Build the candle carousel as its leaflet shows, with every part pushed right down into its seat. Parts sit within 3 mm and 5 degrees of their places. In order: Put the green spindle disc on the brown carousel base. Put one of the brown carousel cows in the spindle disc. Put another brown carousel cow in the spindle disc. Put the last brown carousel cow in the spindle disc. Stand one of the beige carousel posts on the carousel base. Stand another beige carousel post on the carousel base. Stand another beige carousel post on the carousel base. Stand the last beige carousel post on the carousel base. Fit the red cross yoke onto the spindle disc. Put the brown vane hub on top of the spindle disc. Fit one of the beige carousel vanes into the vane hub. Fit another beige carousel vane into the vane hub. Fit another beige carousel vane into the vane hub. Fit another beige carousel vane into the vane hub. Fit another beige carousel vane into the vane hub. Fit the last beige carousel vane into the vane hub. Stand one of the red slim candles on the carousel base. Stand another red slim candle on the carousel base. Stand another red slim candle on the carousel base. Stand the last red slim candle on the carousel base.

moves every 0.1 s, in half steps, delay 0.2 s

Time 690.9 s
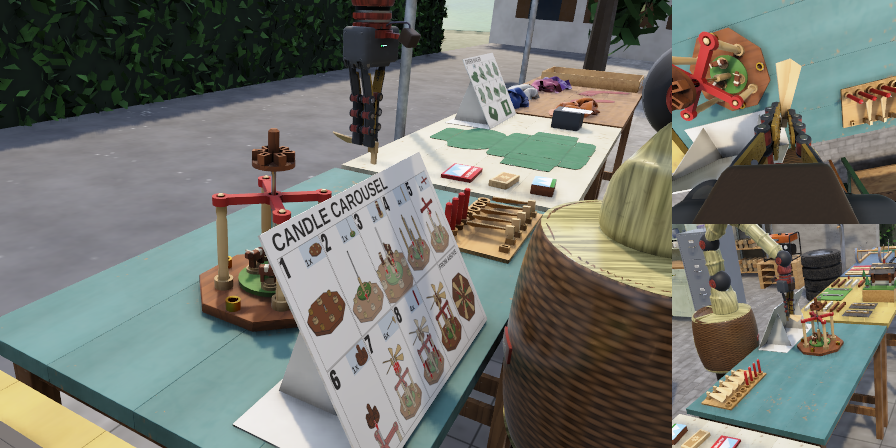C522 R511559502502600499568500573010e578432448

R397458461501512504500
R398460460501512504500
R405468462501510503500
R416476468501510503500
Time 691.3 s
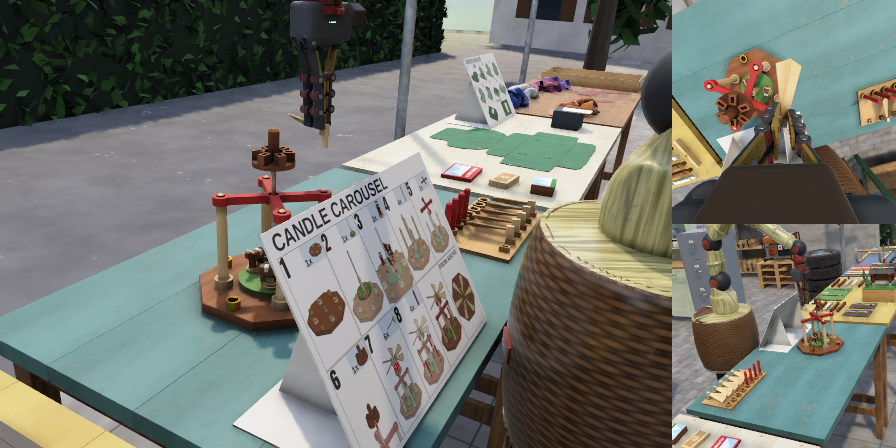C522 R490550493501600499575500567010e570433446

R439492475501508503500
R460504482
R482506492499502504500
hold
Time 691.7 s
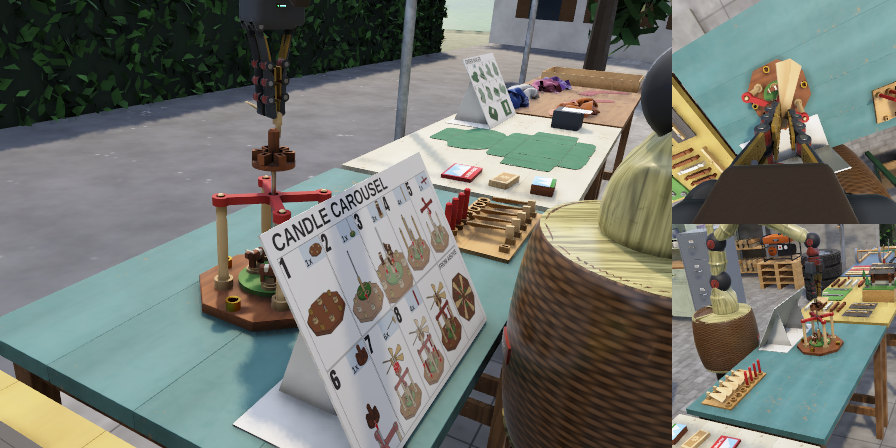C522 R472546487500600500579500561010e560436446

hold
hold
hold
R501506498503500497500
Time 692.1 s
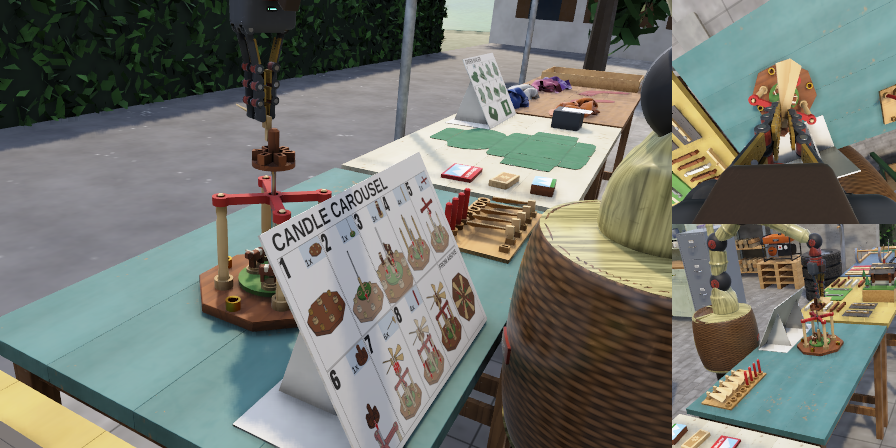C522 R470547486499600499580501560010e559437446

R499514497504502495500
R501514498
R501510498
R504508499
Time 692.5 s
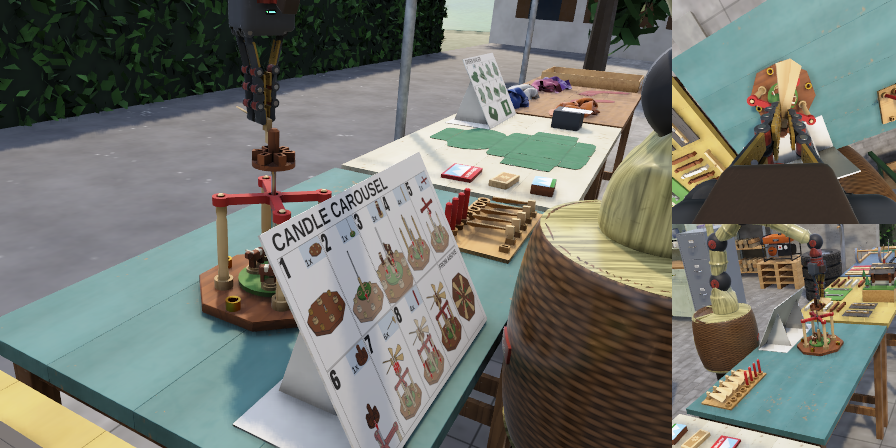C522 R470549486501600501580499560010e557438446

R504510499
R502512501
R501512498
R503510499
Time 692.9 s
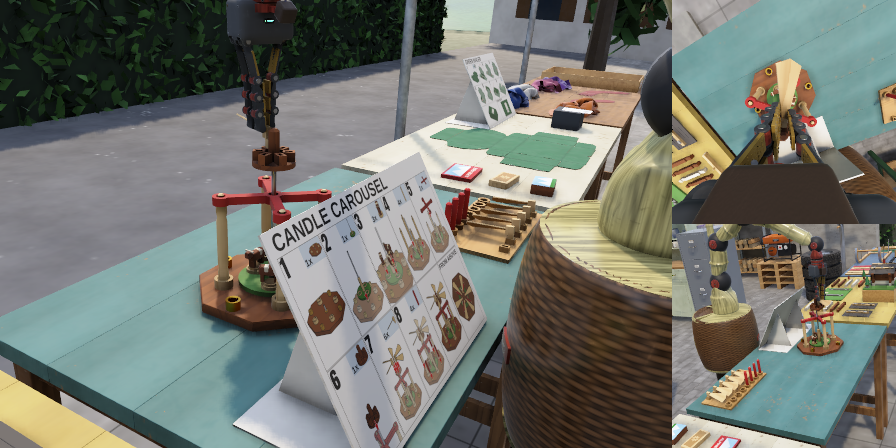C522 R470552486501600501580499560010e556438446

R503506499
hold
hold
R503500499502500501510
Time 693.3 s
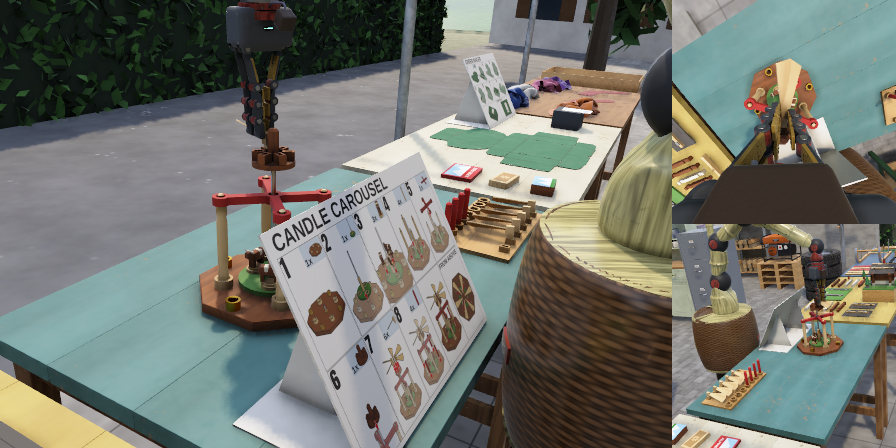C522 R469554486501600501580499560010e556439447

R503498499500500500507
hold
hold
hold
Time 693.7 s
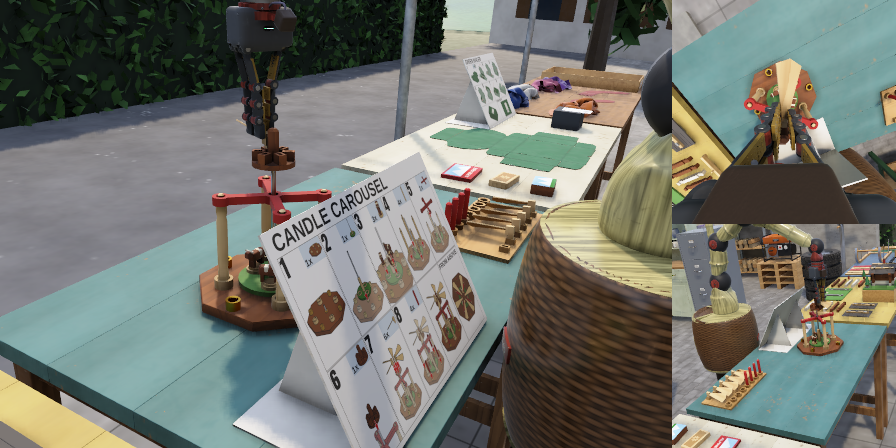C522 R469554486501600501580499560010e555439447

hold
hold
hold
hold
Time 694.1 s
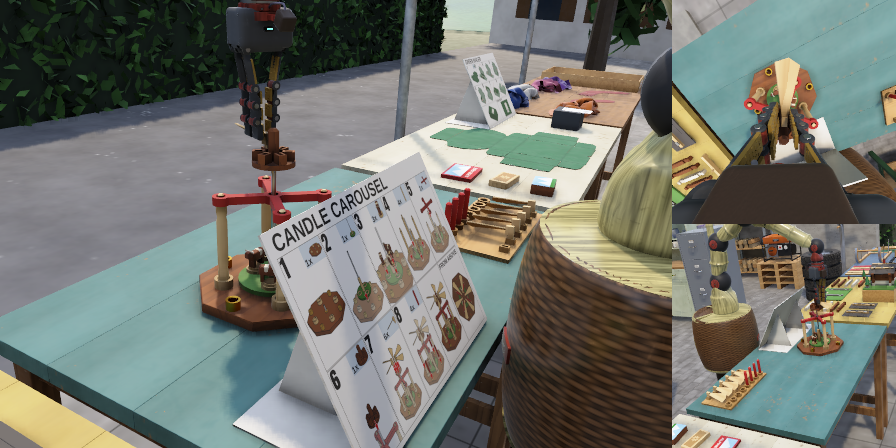C522 R469554486501600501580499560018e555439447

R503474499
R508450503500498500500
R532438513500494500500
R563452525500492500500
R589484536498490499500
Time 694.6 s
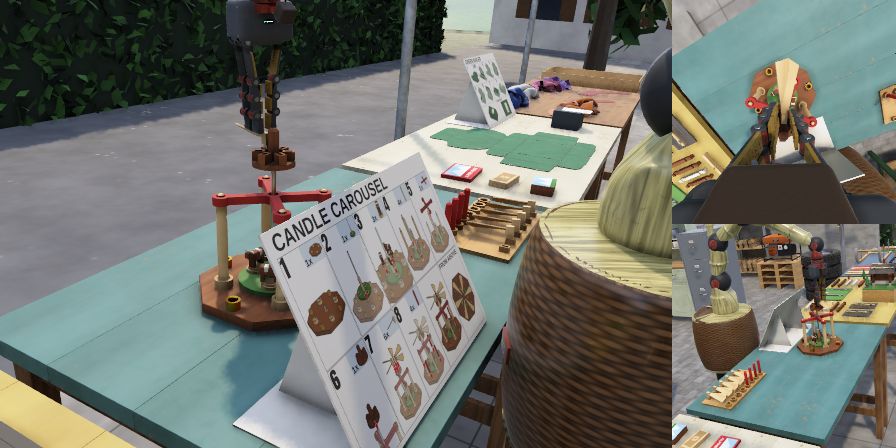C522 R470550486501600501580499560018e557438446

R600512542498490499500
R601534544497488497500
R597540543499488497500
R596544540499488497500
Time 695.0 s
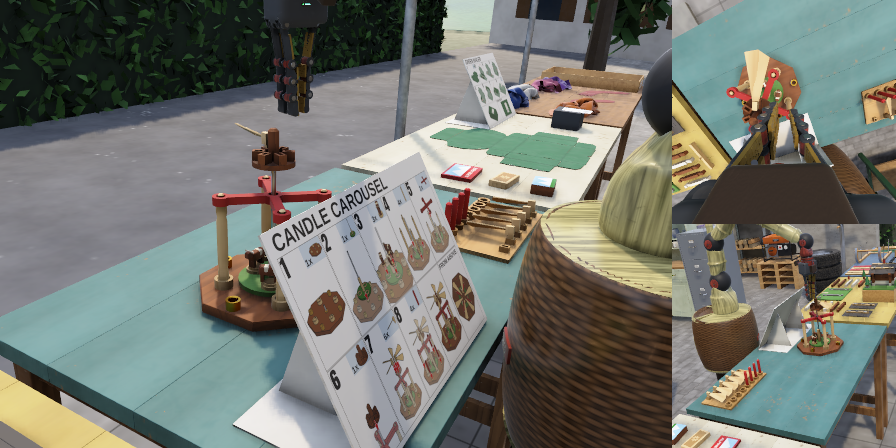C522 R485546492501600500576499565018e568433446

R597546539499490497500
R599544539499490497500
R599546539499488497500
R597544539499488497500
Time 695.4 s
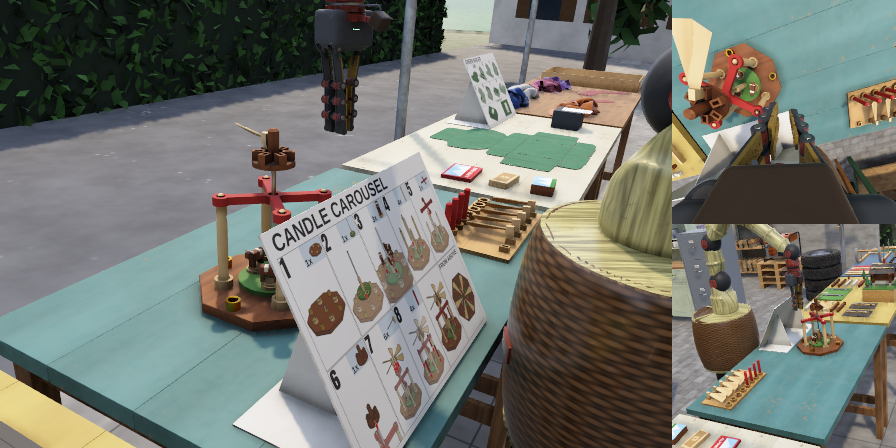C522 R504555502502600499570500571018e575432448

R597546539499488497509
R596544540501490498500
R597546539501490498500
R597544539501488498500
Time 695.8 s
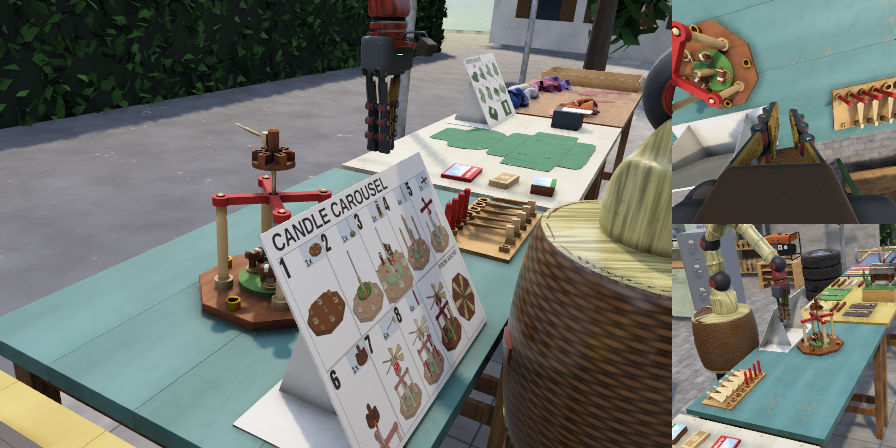C522 R524565510503600497564501577018e580433452

R597544539499488496500
R597546539499488496500
R597546539501488498500
R596544540501488498500
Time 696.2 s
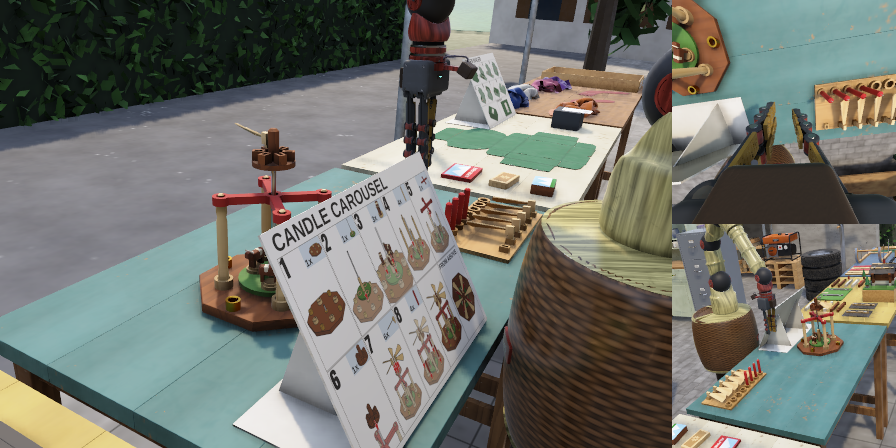C522 R543575519503600497558501581027e584435458

R597544539501490496500
R595546538501490496500
R594546540501488498500
R594550540499488497500
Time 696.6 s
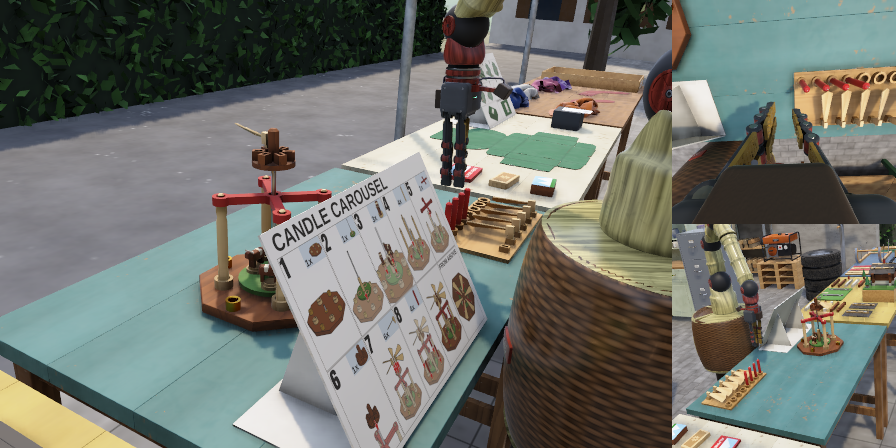C522 R563585527505600496551501586027e588439466

R590550539501488496500
R580550533501490496500
R567546527501492496500
R547542516501494498500
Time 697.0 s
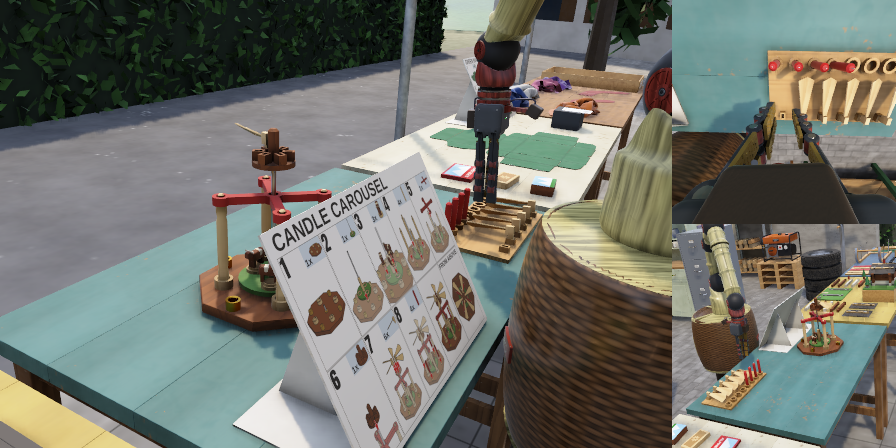C522 R581596536506600495544502590026e594445476

R528534509
R512520502503498499500
hold
hold
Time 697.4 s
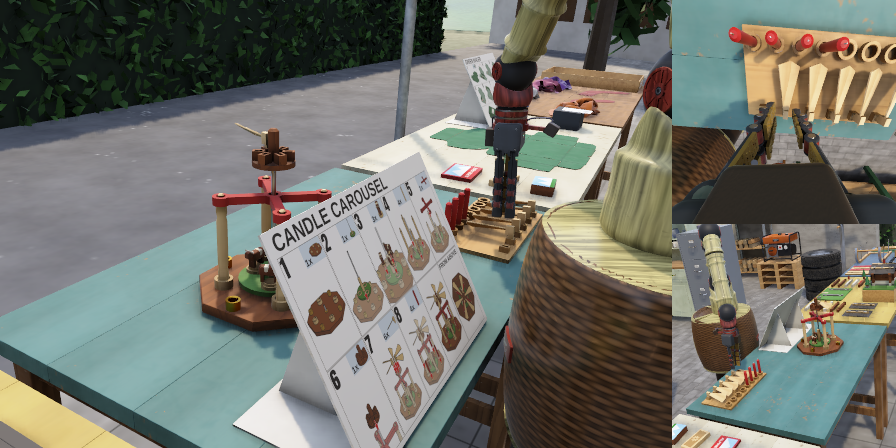C522 R592605540507600495540502592026e597450484

hold
hold
R503512499
R503526497500498500474
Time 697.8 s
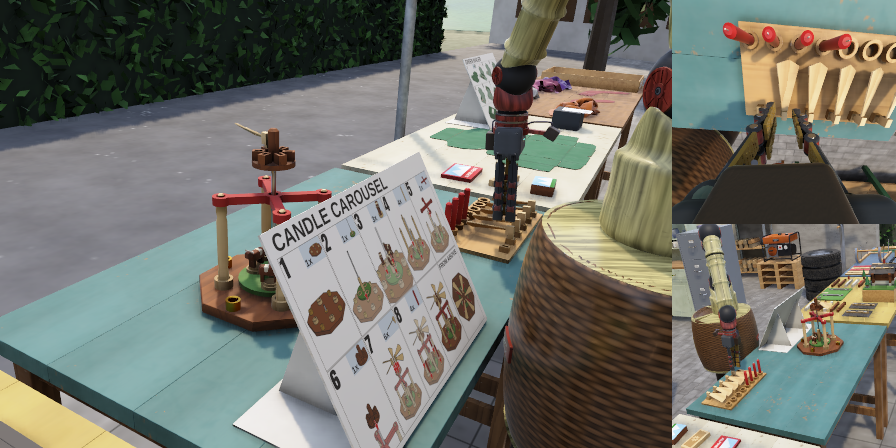C522 R592606540508600496540501592027e597451484

R504530495
R503522499
R501512496
hold
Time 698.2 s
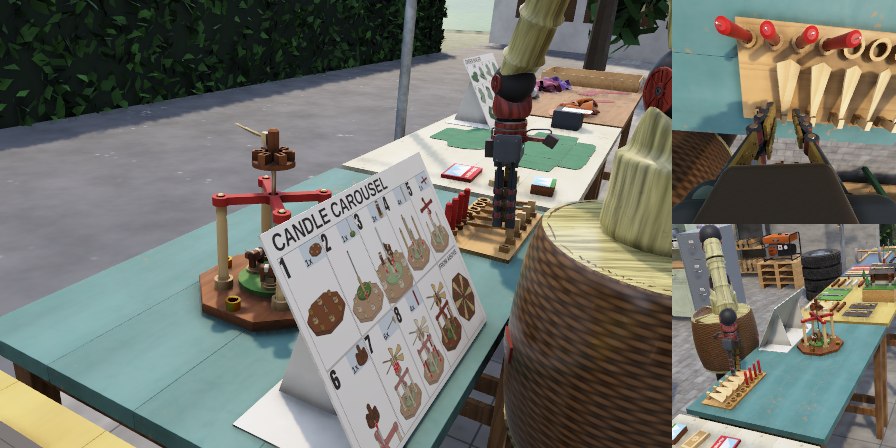C522 R592610540508600496539501592026e597454487

hold
hold
hold
hold
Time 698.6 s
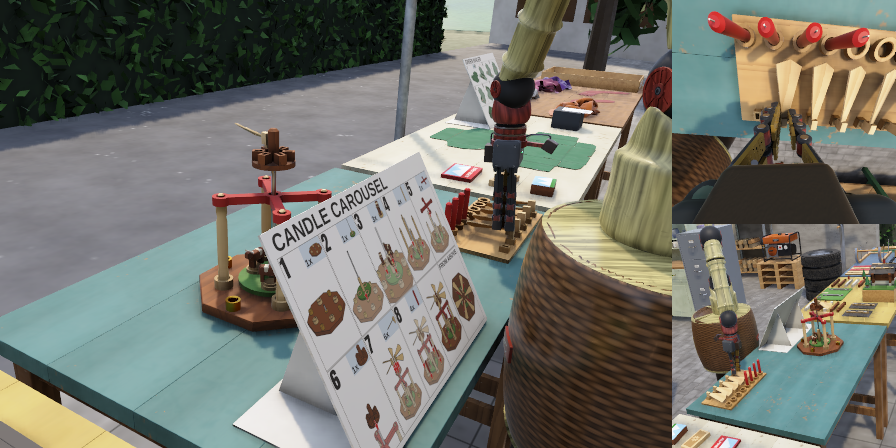C522 R592612540508600496539500592011e597455488

hold
R501472498
R498442499
R497410501502496501500
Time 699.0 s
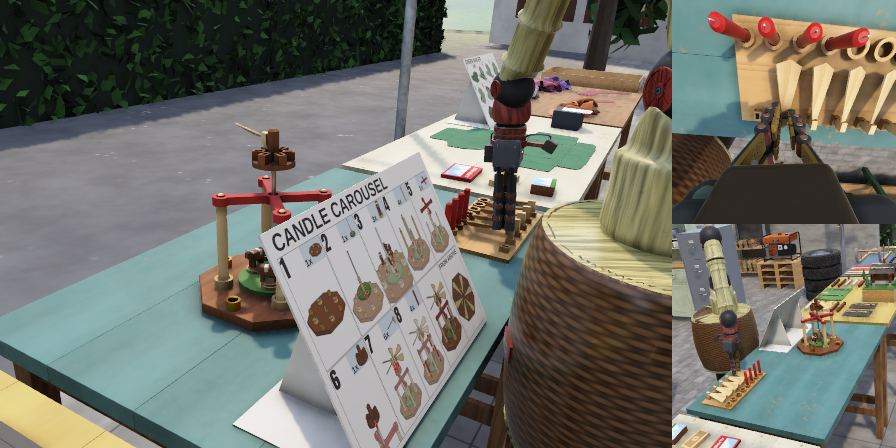C522 R592612540508600496539501592010e597455488

R500394500500494500500
R500384500500492500500
R500380500497492501500
R495380496497492501500
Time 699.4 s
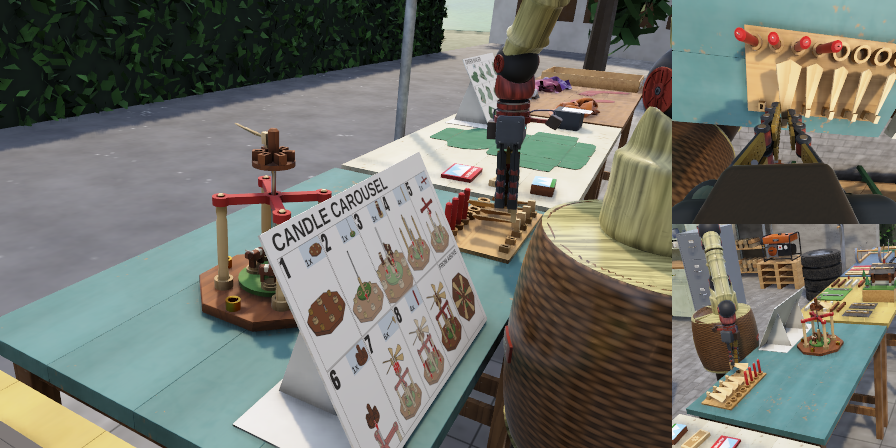C522 R592597540508600498537499593010e598446479

R485382493499492502500
R468388483499492502500
R449396475499490502500
R434410465497490501500
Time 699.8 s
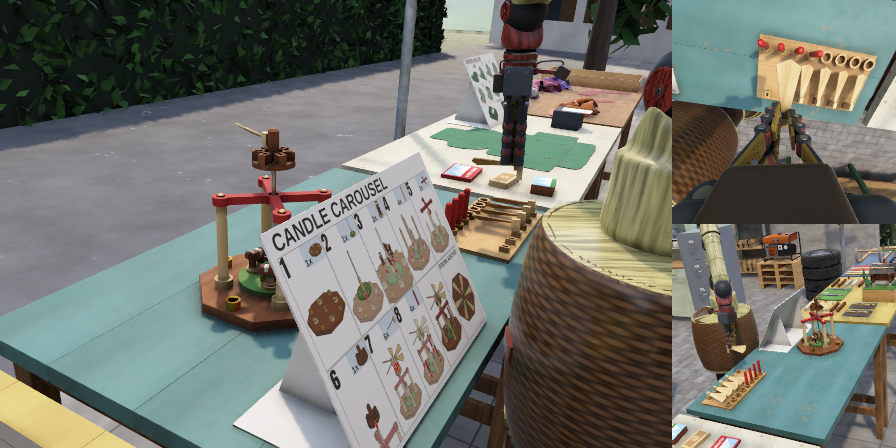C522 R591574540507600498532499595010e600434465

R421424459497492501500
R410438455499492502500
R404448451499492502500
R401456448499490504500
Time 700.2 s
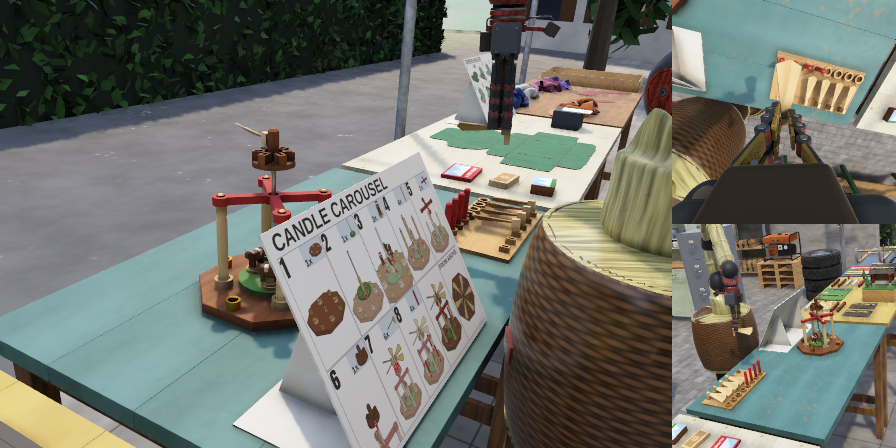C522 R578555534507600499526499597010e599428452

R401460448499490504500
R399462448499492504500
R399462448499492504500
R398462447499492504500
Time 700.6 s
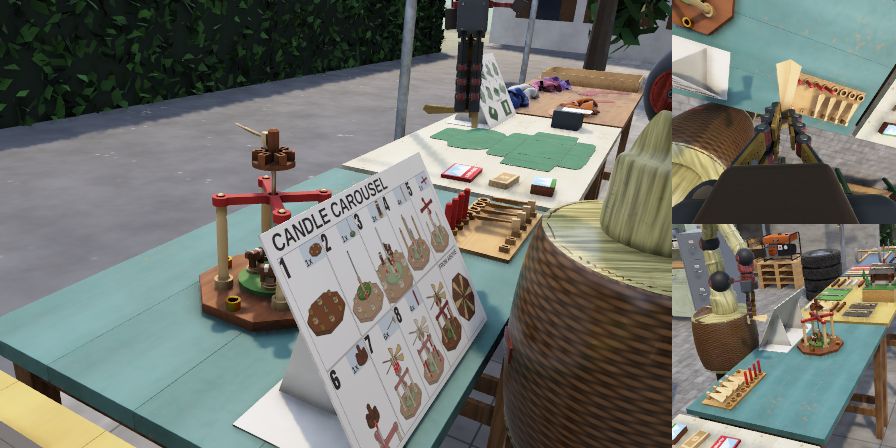C522 R558546524506600500519499598010e597425444

R399464448499490504500
R397462449499492504500
R399462448499492504500
R398462447499492504500
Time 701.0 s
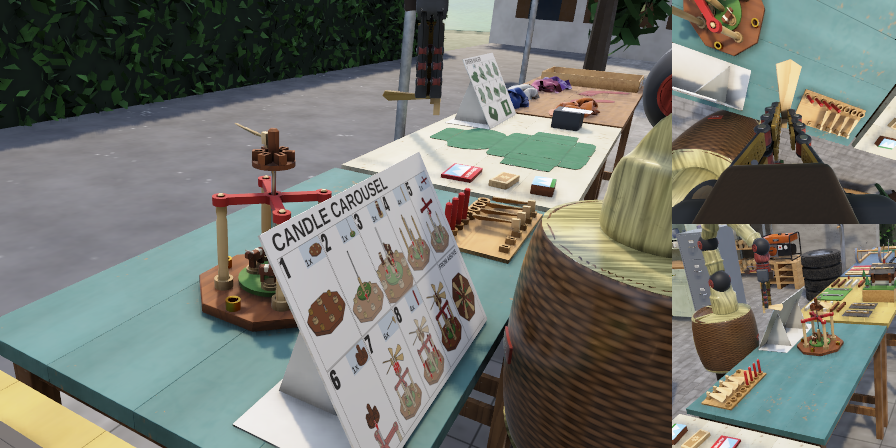C522 R538539513505600501513499599010e594424441

R398462447499490504500
R397462449499490504500
R399464449499492504500
R399464448499492504500
